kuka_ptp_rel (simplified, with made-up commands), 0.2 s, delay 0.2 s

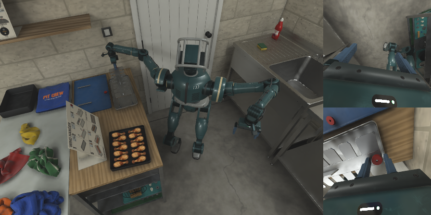R joints 76 138 -77 54 -84 99 -24, -138 -747 981, 1 0 -100, -85 -53 0, 37. L joints -1 111 16 110 115 -95 24, 351 411 1027, 0 0 -100, 0 -100 0, 110. Torso joints 307. Base. Camera 1111 195 1998, -63 -26 -73, -32 95 -6

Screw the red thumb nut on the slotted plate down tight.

R: PTP_REL {A1 0.86, A2 0.25, A3 0.54, A4 0.72, A5 -1.15, A6 0.21, A7 -23.17}
